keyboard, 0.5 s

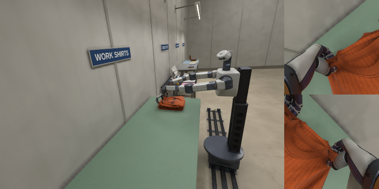R 268 701 1792, 13 99 -4, -95 14 29, 31, tips 15 24 125, 21 70 125, 4 70 125, -12 70 122, -28 72 109. L 170 701 1611, 10 99 -4, 93 -10 -36, 31, tips 15 -24 124, 21 -70 125, 4 -69 126, -13 -70 122, -27 -72 109. Base. Camera 795, -4 33 94, 99 11 0

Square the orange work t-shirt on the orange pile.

R> a9 r1 w4 i1 j3 L> a7 r1 w3 i1 j3
